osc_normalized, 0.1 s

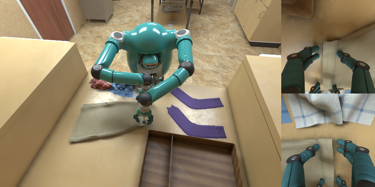R 402 -38 24, -1 -9 -100, 5 99 -9, 46, tips 0 -32 146, 12 30 147, -12 31 147. L 552 -45 24, 0 -9 -100, -5 -100 9, 45, tips 0 32 146, 12 -31 147, -12 -31 147. Base. Camera 1028 -7 878, -64 -6 -77, -3 100 -5

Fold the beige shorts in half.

[0.000, 0.000, -0.005, 0.000, 0.000, 0.000, 0.27, 0.000, 0.000, 0.000, 0.000, 0.000, 0.000, 0.000, 0.000, 0.000, 0.000, 0.000, -0.010, 0.000, 0.000, 0.000, 0.28, 0.000, 0.000, 0.000, 0.000, 0.000, 0.000, 0.000, 0.000, 0.000, 0.000, 0.000, 0.000]
